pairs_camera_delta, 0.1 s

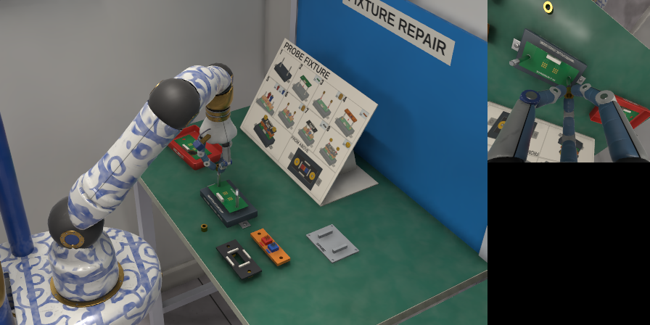R -64 6 1720, -1 80 60, -50 -52 69, 10, tips 0 -13 146, 11 6 146, -12 7 146. Base. Camera 1131, 0 -80 -60

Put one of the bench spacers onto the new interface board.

position x=+0 y=+9 z=+7 rotation rx=+0.1 ry=+0.0 rz=-0.1 grip=-10 thumb thumb_x=+0 thumb_y=+7 thumb_z=-4 index index_x=-11 index_y=-6 index_z=-6 middle middle_x=+10 middle_y=-6 middle_z=-5 | base forward=+0 left=+0 turn_left=+0.0
